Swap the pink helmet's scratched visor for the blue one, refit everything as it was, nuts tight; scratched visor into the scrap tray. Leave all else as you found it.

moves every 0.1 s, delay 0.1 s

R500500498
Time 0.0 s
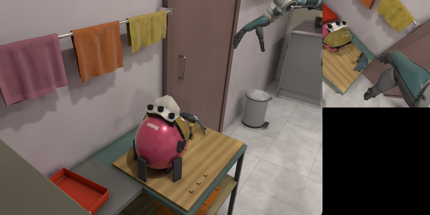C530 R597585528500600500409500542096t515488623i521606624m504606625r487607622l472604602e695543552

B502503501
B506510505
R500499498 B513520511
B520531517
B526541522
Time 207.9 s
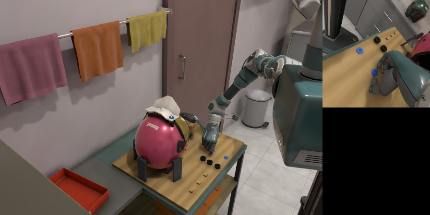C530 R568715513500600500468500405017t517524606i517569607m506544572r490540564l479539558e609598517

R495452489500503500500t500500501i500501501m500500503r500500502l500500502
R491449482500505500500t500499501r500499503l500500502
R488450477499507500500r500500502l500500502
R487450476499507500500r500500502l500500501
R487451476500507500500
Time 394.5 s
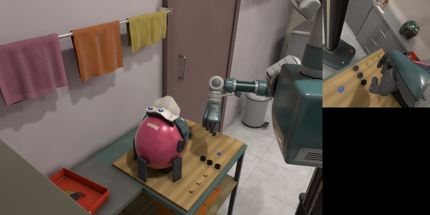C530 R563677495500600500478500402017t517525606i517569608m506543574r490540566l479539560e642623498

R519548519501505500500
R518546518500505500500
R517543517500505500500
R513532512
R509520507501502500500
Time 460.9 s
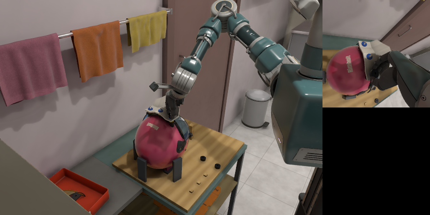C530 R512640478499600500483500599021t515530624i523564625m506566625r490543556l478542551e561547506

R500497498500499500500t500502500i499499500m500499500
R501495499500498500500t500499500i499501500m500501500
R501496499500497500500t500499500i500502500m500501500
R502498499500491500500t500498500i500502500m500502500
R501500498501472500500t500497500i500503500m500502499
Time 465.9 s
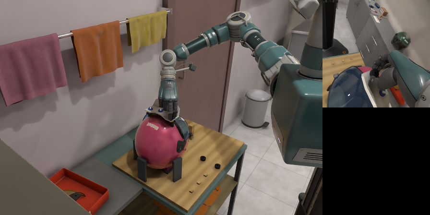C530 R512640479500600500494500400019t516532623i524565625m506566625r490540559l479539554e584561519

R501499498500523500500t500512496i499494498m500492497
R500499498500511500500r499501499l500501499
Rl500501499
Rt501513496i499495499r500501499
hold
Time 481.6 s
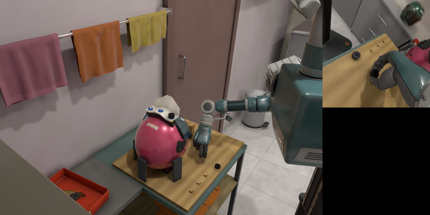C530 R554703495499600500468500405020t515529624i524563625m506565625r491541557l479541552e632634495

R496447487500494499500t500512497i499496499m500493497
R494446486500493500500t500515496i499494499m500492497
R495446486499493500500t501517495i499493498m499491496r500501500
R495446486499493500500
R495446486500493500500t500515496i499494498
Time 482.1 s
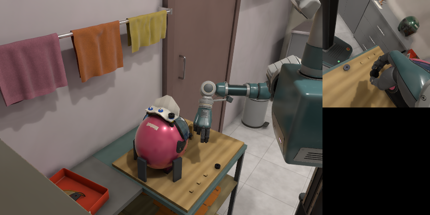C530 R551676489500600500478500402019t515530624i524563625m506565625r490542556l478542551e633625502

R494446486500493500500t500514496i499495498m500492497
R493447486500493500500
R490448486500492499500
R483451486500490500500e468465526
R474454486499487500500t500516495m500491497
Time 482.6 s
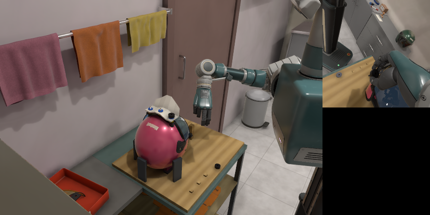C530 R548648482500600500491500400019t515530624i524563625m506564625r490543556l478542551e625616511

R472464488499488500500e461442526
R478478493500492500500i499494498e472453516
R485490496500495500500e480480506
R487494496499496500500e480502501
R486493496499495501500t500513496i499496499m500492497
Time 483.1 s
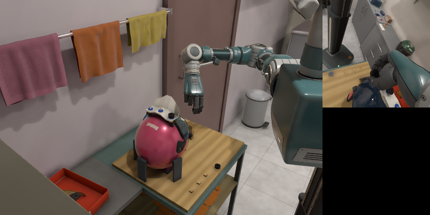C530 R536633478501600501508501400019t515530624i524563625m506565625r490543556l478542551e608593522

R486493496500495501500t500510497i500497499m500493497
R486493496500495501500
R480492498500494500500
R465491502501489500500t500511497e447525487
R453492508501486500500e437511486
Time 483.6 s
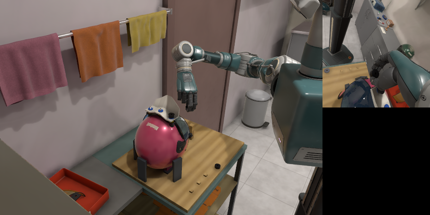C530 R528630477500600499517499401020t515529624i524563625m506565625r490543556l478542551e595604519

R449495517501485500500t500512496e443493489
R453498525501487500500t501514496i499496499m500492497e453482491
R456499530501488501500t501516495i499494498m500491496e457475491
R457500530500488501500t501516495m500490496e458466490
R458501528500489501500e458462487
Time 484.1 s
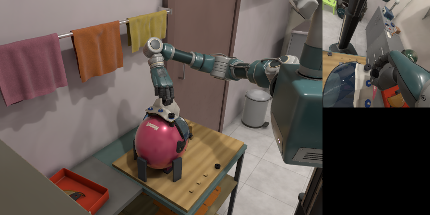C530 R504628487501600500539499408019t515530624i524563625m506565625r490543556l478542551e567602513

R466503523501491501500m499490496e465466486
R480507514e479480490
R493508506501498502500e491491496
R500506502t501514496i499496499m500491496e496497499
Rt500511497i499497499m500493497e498496500
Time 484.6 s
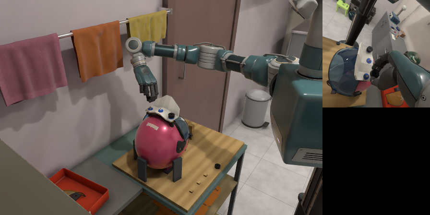C530 R489631497501600500551499414019t515530624i524563624m506565625r490543556l478542551e553589508

R501501499
hold
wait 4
R502499498
hold
hold
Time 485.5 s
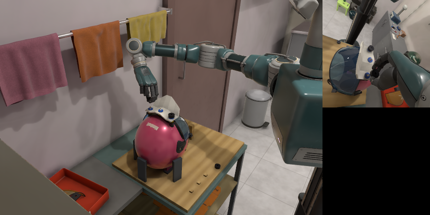C530 R490632498500600500551500414020t515530624i524563624m506565625r490543556l478542551e553588509

hold
R502506498
R503513498
R502515499
R502512499
R501509498
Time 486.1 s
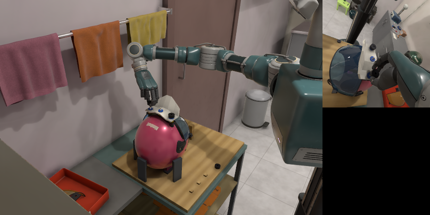C530 R490637498500600500551500414020t515530624i524563624m506565625r490543556l478542551e554590509

R501507498
hold
hold
hold
R502501499
R502502499
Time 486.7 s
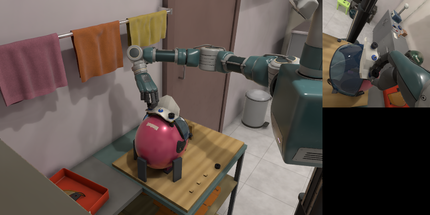C530 R490639498500600500551500414020t515530624i524563624m506565625r490543556l478542551e554591509

hold
hold
R501499499500505500500
R500499499500514500500
R501499499500530500500
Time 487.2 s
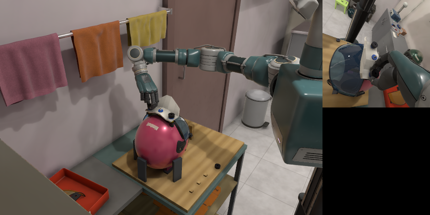C530 R490640498500600500547500412020t515530624i524564624m506565625r490543556l478542551e554591509

R501499499500544500500e535501519
R502499500500552500500t500512497m500491497
R502499499499554500500t500514496i499495499m500490496
R502499499499554500500t500515495i499494499m500489496
R502499499499553501500
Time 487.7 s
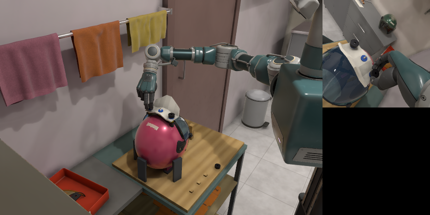C530 R490640498501600500469500405019t515530624i524564625m506565625r490543556l478542551e572592518

R501499498500551501500
R501499498500549501500e532487507
R501499498499546500500
R501499497499543501500
R501499497500542500500
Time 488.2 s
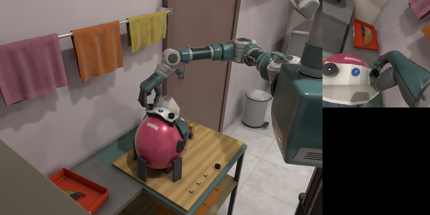C530 R490640497501600500408500461019t515530624i524564625m506565625r490543556l478542551e591587522

R501499497500542500500
R500499497500543500500
R501499497500545500500
R500499497500550500500
R500499497500553500500e464510493
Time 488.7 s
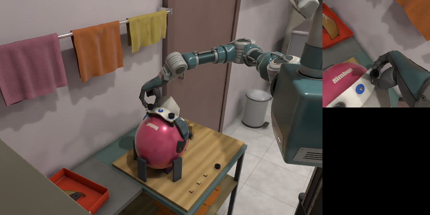C530 R490640497500600500407500536019t515530624i524563625m506565625r490543556l478542551e590587522

R500499497500554499500
R500499498499554499500
R500499498499554499500e452510482
R501499498500541499500
R501499498501520499500
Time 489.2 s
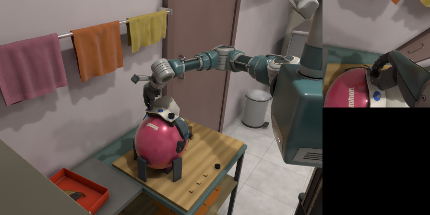C530 R489640497499600499473500596019t514530624i524563625m506565625r490543556l478542551e570593517

hold
Rt501510498i500498500m499491497
Ri500497499
Rt501512497i500496499m499490496
Rt500509497i500497499m500493497
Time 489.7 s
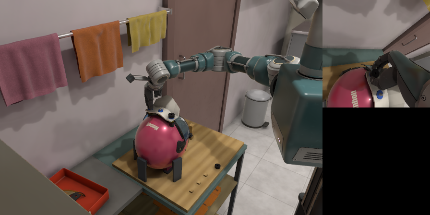C530 R489640497500600500482500598020t515530624i524563625m506565625r490543556l478542551e565593515

R501498498t500504499i500499500m500497499
R501497498500499500500t500499500i500501500m500501500
R501497498500498500500t500499500i500501500m500501500
R502497498500496500500t500498500i499502500m500501500
R502498498500480500500t500498500i499502500m500502500
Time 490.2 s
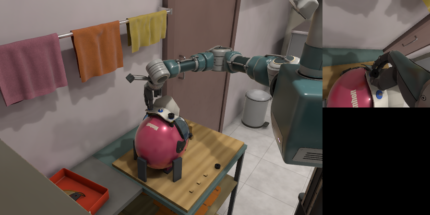C530 R489639497500600500480500598023t515528624i525565625m506567625r490543556l478542551e565593515

R502499499500459500500t500496500i500504500m500504500
R503500499500446500500
R503499499500442500500i500503500m500501500
R502499499500444501500t500499500r500498504l500500503
R501499499500447501500t500499500r500499504l500499503
